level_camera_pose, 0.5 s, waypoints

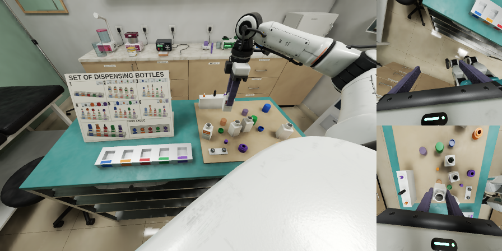R 181 322 470, 1 100 0, -8 0 -100, 39. L -403 236 -52, 0 100 0, 81 0 59, 128. Base. Head -36 46. Camera 486, 0 72 69, 100 0 0
R545581367501600500492500400039 L399559237500600500581500559128 B500500500 E500500

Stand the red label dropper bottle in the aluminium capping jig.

R505580341500600499498499400036
